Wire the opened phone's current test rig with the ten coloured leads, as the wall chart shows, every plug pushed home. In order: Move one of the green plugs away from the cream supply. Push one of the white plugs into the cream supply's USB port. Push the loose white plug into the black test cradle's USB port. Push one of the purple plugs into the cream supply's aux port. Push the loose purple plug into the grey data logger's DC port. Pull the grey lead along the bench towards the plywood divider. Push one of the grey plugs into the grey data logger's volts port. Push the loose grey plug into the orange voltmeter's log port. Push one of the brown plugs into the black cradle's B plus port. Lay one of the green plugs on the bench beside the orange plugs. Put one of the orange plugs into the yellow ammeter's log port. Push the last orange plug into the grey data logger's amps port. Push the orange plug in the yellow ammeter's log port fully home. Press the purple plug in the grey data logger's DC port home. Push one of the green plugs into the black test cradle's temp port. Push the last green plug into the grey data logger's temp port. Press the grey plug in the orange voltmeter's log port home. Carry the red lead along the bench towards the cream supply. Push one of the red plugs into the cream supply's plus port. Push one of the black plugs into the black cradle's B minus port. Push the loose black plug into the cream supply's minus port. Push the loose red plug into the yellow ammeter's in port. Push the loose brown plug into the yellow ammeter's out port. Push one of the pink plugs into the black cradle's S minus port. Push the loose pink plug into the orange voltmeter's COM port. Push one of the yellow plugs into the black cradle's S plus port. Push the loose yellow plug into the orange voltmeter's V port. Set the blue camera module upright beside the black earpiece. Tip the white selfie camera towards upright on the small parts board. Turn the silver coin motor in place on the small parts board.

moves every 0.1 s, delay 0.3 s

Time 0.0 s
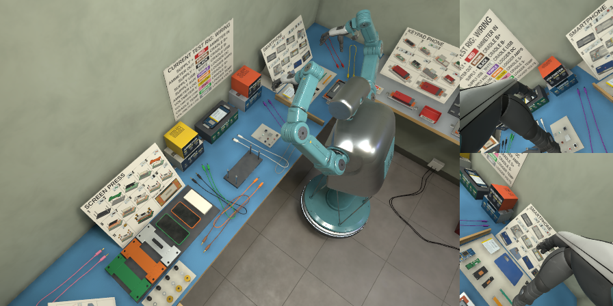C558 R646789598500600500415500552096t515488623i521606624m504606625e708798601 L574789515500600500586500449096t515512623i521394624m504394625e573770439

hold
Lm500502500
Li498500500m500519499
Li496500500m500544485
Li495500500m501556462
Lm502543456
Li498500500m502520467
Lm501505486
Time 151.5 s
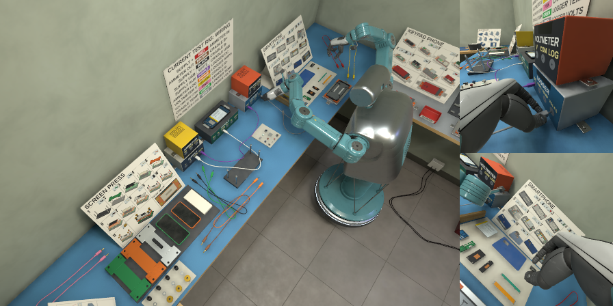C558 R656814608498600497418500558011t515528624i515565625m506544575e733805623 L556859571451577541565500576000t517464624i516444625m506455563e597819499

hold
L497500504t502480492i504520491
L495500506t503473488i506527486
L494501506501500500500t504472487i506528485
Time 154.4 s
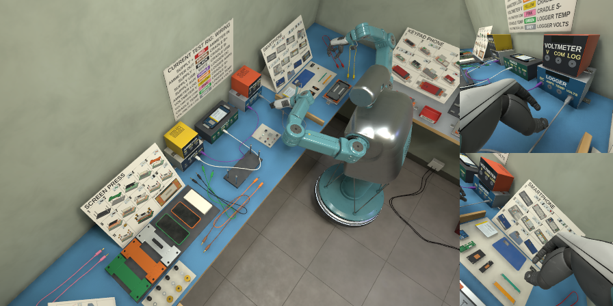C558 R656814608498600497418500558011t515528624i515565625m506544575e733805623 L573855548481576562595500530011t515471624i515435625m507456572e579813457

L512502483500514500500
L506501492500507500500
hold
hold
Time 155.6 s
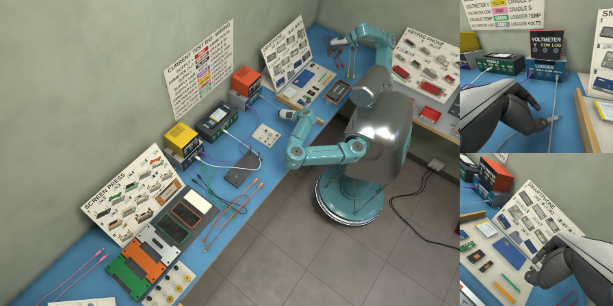C558 R656814608498600497418500558011t515528624i515565625m506544575e733805623 L584859539506576564600500490011t515471624i515435625m507456574e579817439

L501511505
L500510503
L500506502
hold
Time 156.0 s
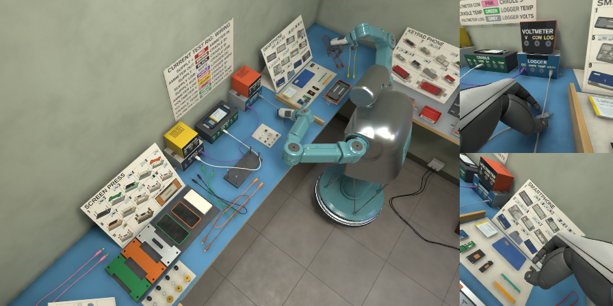C558 R656814608498600497418500558011t515528624i515565625m506544575e733805623 L585865545507577564599500488011t515471624i515435625m507456574e578820445

hold
L500494498t499501500
L499488494
L497489488
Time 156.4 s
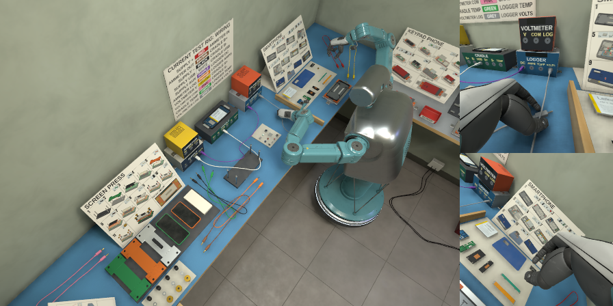C558 R656814608498600497418500558011t515528624i515565625m506544575e733805623 L585866545507577564599500489010t516471624i515435625m507456574e578821445

L496496484
L497505486
L499511493
L500510503e499502504
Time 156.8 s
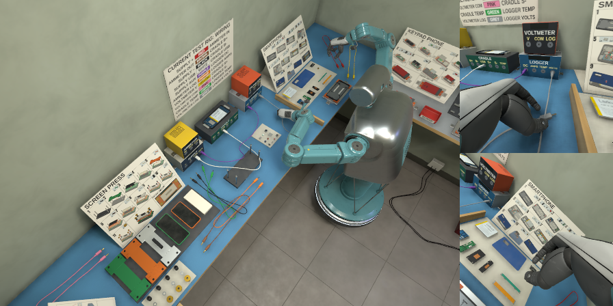C558 R656814608498600497418500558011t515528624i515565625m506544575e733805623 L583863540507577564599500489011t515472624i515435625m507456574e578819440

L501505511
L502501515
L503501515
L502501510
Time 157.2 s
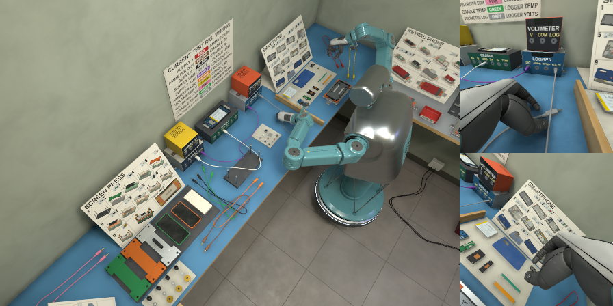C558 R656814608498600497418500558011t515528624i515565625m506544575e733805623 L583866541507577564599500489011t515472624i515435625m507456574e578821440

L502501504
hold
hold
Lt500501500
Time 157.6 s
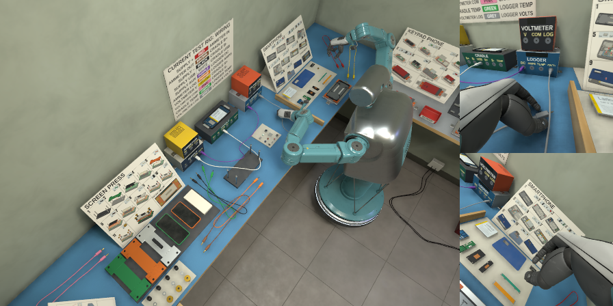C558 R656814608498600497418500558011t515528624i515565625m506544575e733805623 L584866545507577564599500489011t515471624i515435625m507456574e578821445

hold
Lt500498500i500503500
Lt500496500i500505500
hold
Lt500496500i501506500
Lt500497500i501506500
Lt500497500i501506500
